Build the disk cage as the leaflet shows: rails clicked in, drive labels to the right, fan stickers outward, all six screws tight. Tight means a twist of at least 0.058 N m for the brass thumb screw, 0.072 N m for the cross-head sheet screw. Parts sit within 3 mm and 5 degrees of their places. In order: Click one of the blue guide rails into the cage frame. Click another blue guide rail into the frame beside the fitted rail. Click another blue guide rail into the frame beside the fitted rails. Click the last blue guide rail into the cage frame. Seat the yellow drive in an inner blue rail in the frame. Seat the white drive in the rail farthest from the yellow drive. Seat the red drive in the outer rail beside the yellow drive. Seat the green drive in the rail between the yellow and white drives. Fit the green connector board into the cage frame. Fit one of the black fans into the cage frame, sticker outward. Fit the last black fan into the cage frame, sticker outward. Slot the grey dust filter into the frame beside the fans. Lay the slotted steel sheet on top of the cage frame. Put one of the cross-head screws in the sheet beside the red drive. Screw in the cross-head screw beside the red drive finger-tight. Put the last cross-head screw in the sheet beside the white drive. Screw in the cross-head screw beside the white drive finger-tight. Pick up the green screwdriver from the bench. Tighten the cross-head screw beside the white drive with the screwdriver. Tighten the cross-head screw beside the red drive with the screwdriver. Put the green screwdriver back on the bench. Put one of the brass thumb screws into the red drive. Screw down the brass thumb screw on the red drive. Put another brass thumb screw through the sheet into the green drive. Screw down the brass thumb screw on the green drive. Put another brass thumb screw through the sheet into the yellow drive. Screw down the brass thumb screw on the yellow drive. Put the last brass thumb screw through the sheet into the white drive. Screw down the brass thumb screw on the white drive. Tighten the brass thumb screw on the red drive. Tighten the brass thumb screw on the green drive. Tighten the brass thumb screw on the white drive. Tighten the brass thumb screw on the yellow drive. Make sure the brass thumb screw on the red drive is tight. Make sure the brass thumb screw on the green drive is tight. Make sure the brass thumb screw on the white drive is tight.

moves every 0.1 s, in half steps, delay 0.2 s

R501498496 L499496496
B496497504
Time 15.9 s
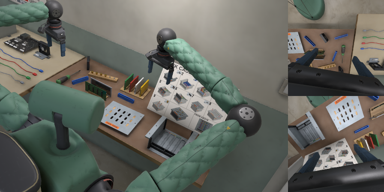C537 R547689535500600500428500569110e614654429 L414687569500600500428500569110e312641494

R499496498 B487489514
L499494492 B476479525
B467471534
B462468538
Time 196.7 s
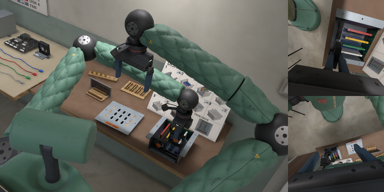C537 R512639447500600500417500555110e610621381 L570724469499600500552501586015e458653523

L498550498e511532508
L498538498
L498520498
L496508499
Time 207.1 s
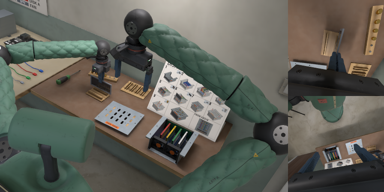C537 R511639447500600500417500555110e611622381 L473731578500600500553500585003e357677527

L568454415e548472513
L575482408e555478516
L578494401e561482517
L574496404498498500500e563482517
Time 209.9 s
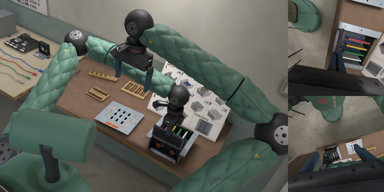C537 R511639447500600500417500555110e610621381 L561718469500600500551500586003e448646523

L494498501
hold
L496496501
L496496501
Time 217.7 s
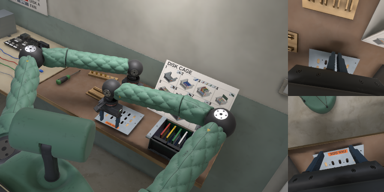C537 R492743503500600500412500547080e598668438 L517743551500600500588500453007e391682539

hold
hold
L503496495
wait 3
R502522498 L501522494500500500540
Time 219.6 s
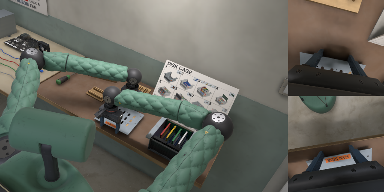C537 R493754504500600499412500547080e598675440 L517754549500600501588500453079e391686539

R507470505 L496470488
R507442505 L496444488
R505426505e499468490 L496426486e506478497
R505420505e497466490 L496422486e508474497
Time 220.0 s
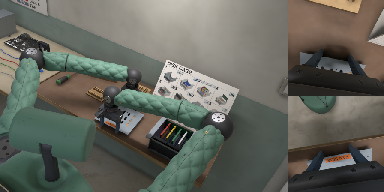C537 R493751504500600499411500546080e598672439 L517751549501600502588500453079e391684539

R507416505e499468490 L498418488e510474497
R512424502e504474485 L504426485e516478500
R537446490e524484470 L530448471496502501500e539484502
R563470474e548498454 L558470455e566490506
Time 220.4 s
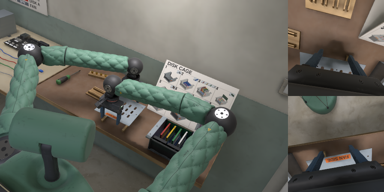C537 R493735504500600499411501546080e598663436 L517735548501600502589500453079e391677538

R579484464504502501500e560508444 L574486444496504503500e580496506
R579492462e558512443 L574494442e580500506
R577496462504502499500e556514441 L570498443e580502504
R574496465e554514439 L568498443e579504502
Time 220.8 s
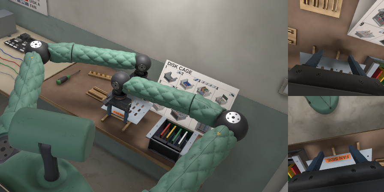C537 R506730497499600499412500547080e610662423 L530730541500600502588501453080e406673538

R575498462504502497500e553516435 L570500443496504501500e585506499
R579498462e552518431 L574498442e587506497
R581498462504502499500e552520429 L574498442e588506493
R579496462e548520428 L574498442498504500500e588506491
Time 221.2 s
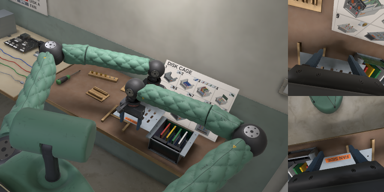C537 R519730488500600499412500548080e619663413 L544730533500600502588501452080e418672538

R577496462502502500500e546520428 L572500443e585508487
R577498462502502498500e543520425 L572500441496504501500e589510487
R577498462504502497500e541522423 L572498443e588512483
R577496462e539522421 L572498443496504501500e590510478
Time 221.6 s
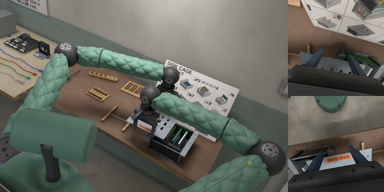C537 R537731478499600498413500549080e631667392 L563731522500600502587501451079e439671535

R577496462504502499500e534524420 L572498443e589512476
R572500465e529524427 L567500445e583514475
R549510478504502497500 L544510459
R525516494 L518516475
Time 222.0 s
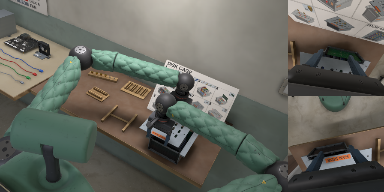C537 R554732468499600499414500550080e639670374 L580732512500600502586501449079e456671530

R509510505 L500510488496502501500
L494502489
hold
hold
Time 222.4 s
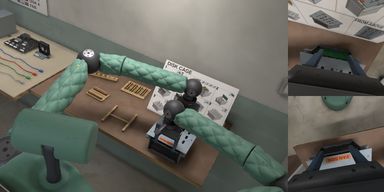C537 R558735465499600499414500551080e640673371 L585735509500600501586501449079e459672529

hold
hold
hold
R499496508 L491500491
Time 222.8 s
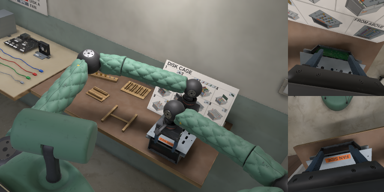C537 R559735465499600499414500551080e640673370 L585735508500600502586501449079e460672529

R497498509 L490502489
R499498508
hold
L494496489
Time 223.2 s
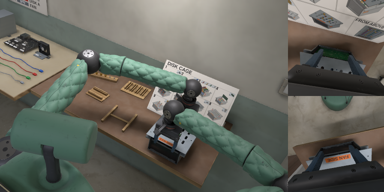C537 R558735465499600499414500551080e640673371 L584735509500600502586501449079e459673530

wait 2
R501500508 L494502489
R503504508 L494506489
R503504508 L496506488
R503502506 L496504488
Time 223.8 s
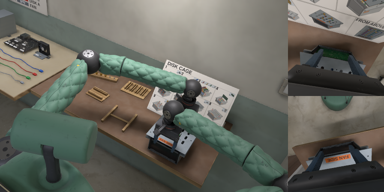C537 R558737465499600499414500551080e640674371 L584736509500600502586501449079e459674530

R501500506 L494502487
R501500506 L492500487498502500500
R501500506 L492500489
R503498506 L494500489
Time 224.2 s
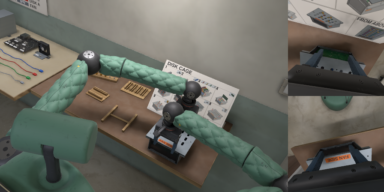C537 R558738465499600499414500551080e641674371 L584738509500600502586501449079e459674530

R503498508502502500500 L494500489
R501498510 L495500491
R501498508
L494500489
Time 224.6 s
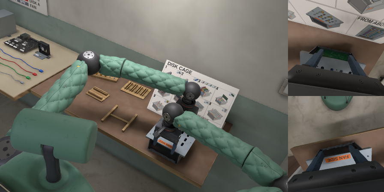C537 R558739465499600498414500551080e641675372 L584739509501600502586501449079e459675530

R503498506
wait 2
R500498502 L495500493
R498498498 L497500496
R495498495 L500500502
R493496493 L503496504
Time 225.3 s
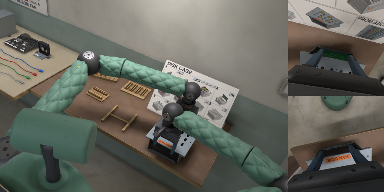C537 R558739465499600499414500551080e641675371 L584739509500600501586500449079e460675530

R493486495 L501484504
R495476497 L496476501e511494494
R496480499 L496480501
hold
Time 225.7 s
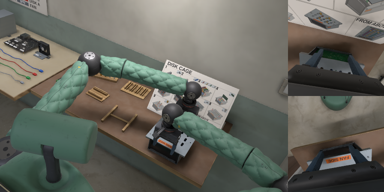C537 R558738464499600500414500552080e641674370 L585738509500600501585500448079e460674530

hold
hold
hold
hold
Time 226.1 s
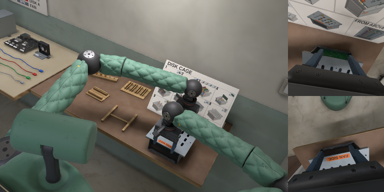C537 R557736464499600500414500552080e641674371 L585736510500600500585500448079e460674529

R494496501 L494496501
L494496501
hold
hold
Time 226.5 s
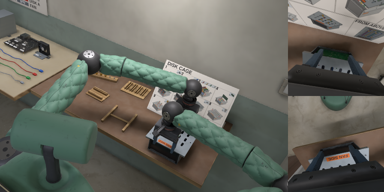C537 R557736465500600500414500552080e640674371 L585736510500600501585500448079e460674530

R496470484e499488492 L498462498500496500500
R491442467e500476476 L494426503500490500500
R485424442e502474459 L478404517500480500500
R482420424e504476445 L457406539500468500500
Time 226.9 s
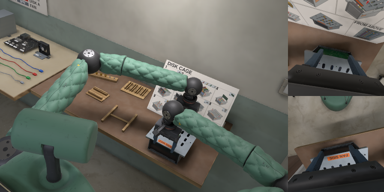C537 R557730461500600500414500552080e640670368 L585729510500600500587500451079e459669529

R484416420e503478441 L439436562500454500500
R484416418e501476437 L423470582500442500500
R484416418e499476437 L417492591500446500500
R483414416e498478436 L415498594500452500500
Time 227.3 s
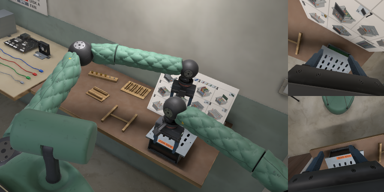C537 R553713444500600501414499552080e640663354 L573715523500600501599500483079e446662531

R483414414e496478436 L413498594500456500500
R483416414e495480438 L414498590500458500500
R483414414e493484442 L413498592500456500500
R483416416e492486447 L415498592500456500500
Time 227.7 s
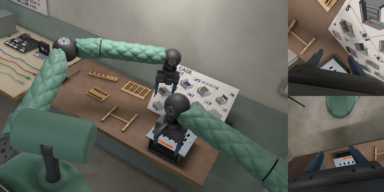C537 R550694425500600501414499552080e639657338 L554715544500600500598500518079e427663535

R484420421e491486451 L413500594500456500500
R486430431e492488459 L415500592500458500500
R488448449e494492473 L415500592500458502500
R491466469 L415500592500456502500
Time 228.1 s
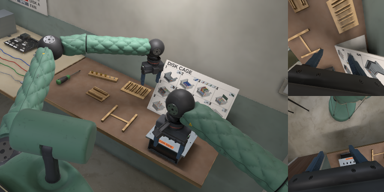C537 R547678408500600501414499552080e637653325 L536715564500600500587500549079e411664536

R496484486 L415500592500458500500e460514502
R497494496 L415500592502458500500e464512501
L413498592502456500500e470514502
L414500590500454500500e476514502
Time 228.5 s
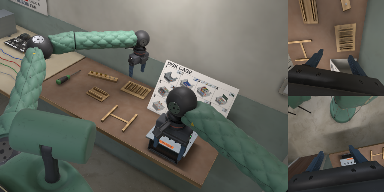C537 R547674404500600500414500552080e636652323 L517716585500600500566500575079e400666536

L416506587500446500500e484514502
L418518587502440502500e488518504
L432546573502460502500e493532507
L444576559e498542510
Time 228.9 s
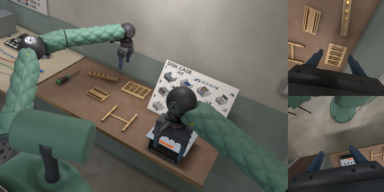C537 R546674404500600500414500552080e636652323 L499718605500600500531500595079e392669536

L467598535e502550512
L490596512e510548513
L498574498e511534508
L497544496
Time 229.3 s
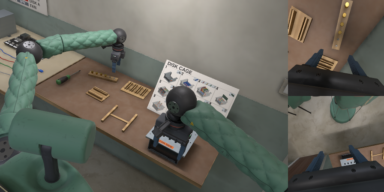C537 R546674405500600500414500552080e636652323 L491738614499600500525500597079e389678538

L499514496
hold
hold
hold
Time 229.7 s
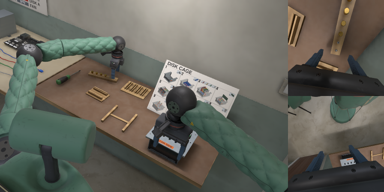C537 R546674404500600500414500552080e636652323 L491744614499600500525500597079e389680538

hold
hold
hold
R501498496 L501496496
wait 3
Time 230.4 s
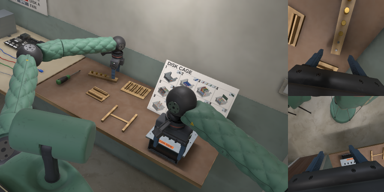C537 R547674404500600500414500552080e636652322 L491744613499600500525500597079e389680538

L496516501500500498460
L492534501500500498460
L492534501500500498460
L496522499500500500460
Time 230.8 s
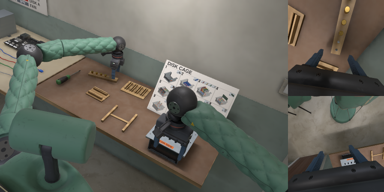C537 R547674404500600500414500552080e636652323 L490747614500600500525500597079e388682538

L497510496500500500468
hold
L500496498
hold
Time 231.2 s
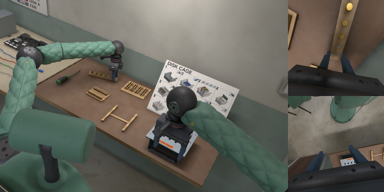C537 R547674404500600500414500552080e636652322 L490752614501600500525500597020e388684539

hold
hold
L500496498500500500480
hold
hold
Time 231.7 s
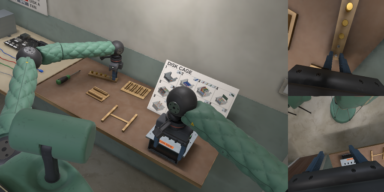C537 R547674404500600500414500552080e636652322 L490752614501600500525500597020e388684539

hold
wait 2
L499480496
L503466491500498500500e516490502
L517466465500484500500e514482500
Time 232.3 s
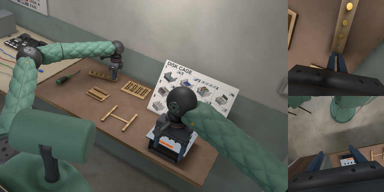C537 R547674404500600500414500552080e636652322 L490751614501600499525500597008e388683538

L535474434500468500500e512480498
R499498496 L547478410500456500500
L557480394500448500500
L557480394500448500500e524482500
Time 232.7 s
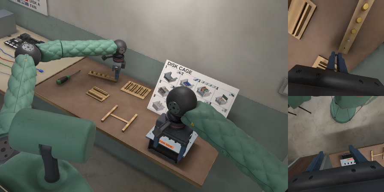C537 R547674404500600500414500552080e636652322 L497745601501600500503500600008e387678537

L559480392498446500500e530476499
L559480392498446500500e535478501
L557482392498446500500e536478501
L555482393498448498500e540476500
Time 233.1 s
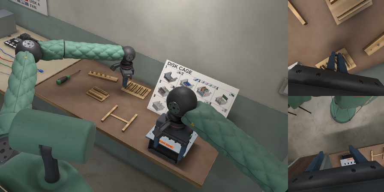C537 R547674404500600500414500552080e636652323 L510742578500600501462499593008e390672537

L556482390500446498500e546474499
L557482392500446500500e552474498
L559480392498446500500e560474497
L557480394498446500500e562470495
